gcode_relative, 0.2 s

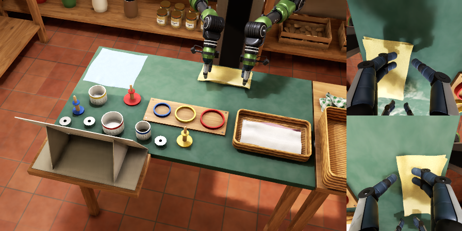R 404 -94 50, 0 0 -100, -100 0 0, 30, tips 0 -24 146, 12 23 147, -12 23 147. L 404 89 50, 0 0 -100, 100 0 0, 30, tips 0 24 146, 12 -23 147, -12 -23 147. Base. Camera 1643 17 1187, -63 -14 -76, -23 97 1

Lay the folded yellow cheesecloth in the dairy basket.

T1 G91 G1 X-0.2 Y-2.7 Z-10.5
T2 G91 G1 X0.2 Y-1.0 Z-10.5 A0.0 B0.0 C0.0 S29.9
